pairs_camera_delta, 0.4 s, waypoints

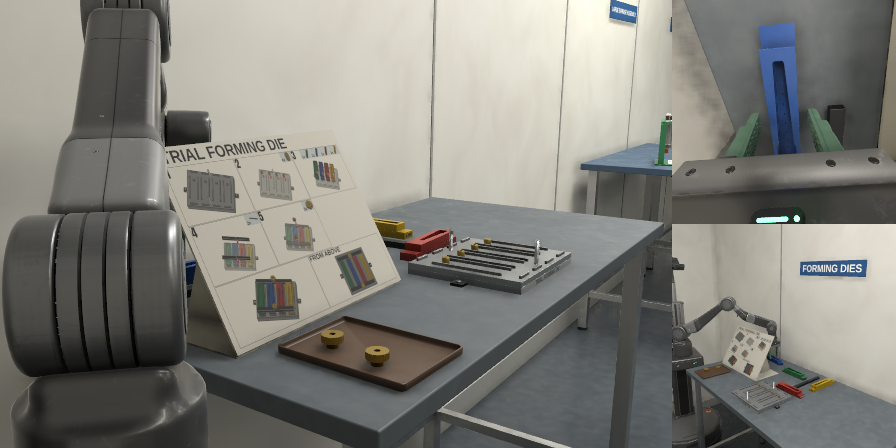R -260 60 1242, -5 97 26, 75 21 -63, 54. Base. Camera 358, 0 -98 -21

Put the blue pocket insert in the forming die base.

position x=+0 y=+13 z=+3 rotation rx=+0.1 ry=+0.0 rz=+0.0 | base forward=+0 left=+0 turn_left=+0.0
